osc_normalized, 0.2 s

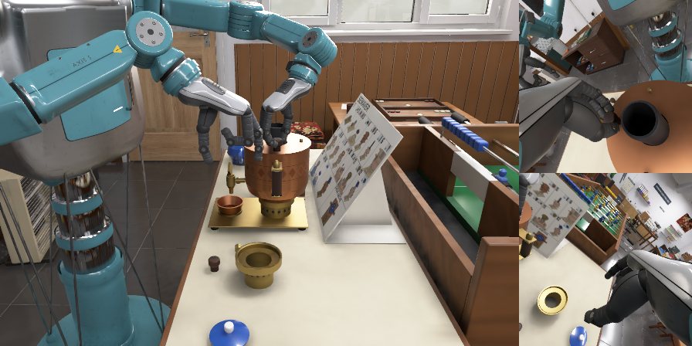R 535 -108 289, 7 3 -100, 94 33 8, 47, tips 15 4 124, 15 89 125, 6 44 74. L 511 151 234, 0 0 -100, 43 90 0, 19, tips 16 -30 124, 24 -64 125, 6 -63 125. Base. Camera 842 -663 529, -39 83 -40, 91 42 -1

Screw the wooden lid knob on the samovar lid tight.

[0.000, 0.000, 0.000, 0.000, 0.000, 0.000, 0.01, 0.000, 0.000, 0.000, 0.000, 0.000, 0.000, 0.000, 0.000, 0.000, -0.003, -0.002, 0.003, 0.005, 0.000, 0.620, 0.54, -0.001, 0.008, 0.001, 0.001, -0.011, 0.002, 0.000, -0.011, 0.002, 0.000, 0.000, 0.000]
